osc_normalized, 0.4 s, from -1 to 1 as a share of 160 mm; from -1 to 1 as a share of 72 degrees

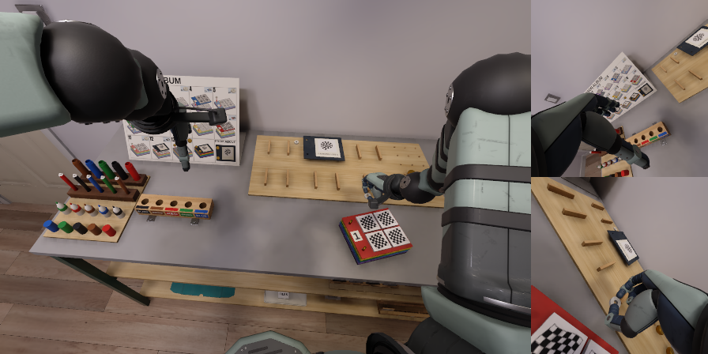R 464 -403 868, 3 0 -100, 100 -6 3, 6, tips 14 25 91, 16 50 91, 5 37 55, -8 32 50. L 476 61 1153, 0 0 -100, -100 0 0, 81, tips 13 10 103, 18 -89 104, 3 -89 105, -11 -90 102. Base. Camera 129 -17 1457, 62 -13 -77, -21 -98 0

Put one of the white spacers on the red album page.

[-0.309, 0.351, 0.034, -0.001, 0.011, 0.050, 0.93, 0.000, 0.000, 0.000, 0.000, 0.000, 0.000, 0.000, 0.000, 0.000, 0.000, 0.000, 0.000, 0.000, 0.000, 0.000, 0.000, 0.000, 0.000, -1.00, 0.000, 0.000, 0.000, 0.000, 0.000, 0.000, 0.000, 0.000, 0.000, 0.000, 0.000, 0.000, 0.000, 0.000, 0.000]
